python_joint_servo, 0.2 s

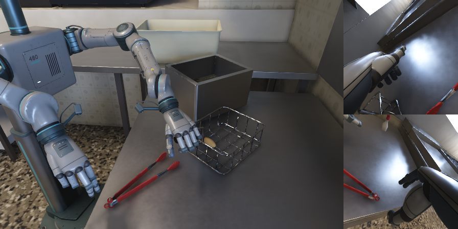R joints 157 39 7 120 -98 -41 106, 548 -285 131, 6 4 -100, 93 -37 4, 69, tips 15 6 122, 23 89 123, 6 89 123, -9 31 78, -19 33 70. L joints 100 11 63 61 -81 -27 27, 725 -67 112, 24 -10 -97, -76 60 -25, 0, tips 65 -96 80, 22 -60 100, 5 -61 105, -11 -58 101, -30 -57 90. Torso joints 787. Camera 925 -547 592, -36 76 -55, 91 42 -2
right.servo_j([2.732, 0.686, 0.130, 2.089, -1.714, -0.721, 1.854])
right.gripper.move(0.069)
right.move_thumb(0.015, 0.006, 0.122)
right.move_index(0.023, 0.089, 0.123)
right.move_middle(0.006, 0.089, 0.123)
right.move_ring(-0.009, 0.031, 0.078)
right.move_little(-0.019, 0.033, 0.070)
left.servo_j([1.747, 0.184, 1.094, 1.057, -1.420, -0.476, 0.471])
left.gripper.move(0.000)
left.move_thumb(0.065, -0.096, 0.080)
left.move_index(0.022, -0.060, 0.100)
left.move_middle(0.005, -0.061, 0.105)
left.move_ring(-0.011, -0.058, 0.101)
left.move_little(-0.030, -0.057, 0.090)
torso.move(0.787)

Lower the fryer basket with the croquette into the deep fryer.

right.move_middle(0.006, 0.090, 0.123)
right.move_ring(-0.009, 0.031, 0.077)
right.move_little(-0.018, 0.033, 0.070)
left.servo_j([1.746, 0.183, 1.094, 1.055, -1.420, -0.476, 0.471])
left.move_thumb(0.064, -0.096, 0.079)
left.move_index(0.022, -0.057, 0.098)
left.move_middle(0.005, -0.058, 0.103)
left.move_ring(-0.011, -0.055, 0.099)
left.move_little(-0.029, -0.056, 0.090)
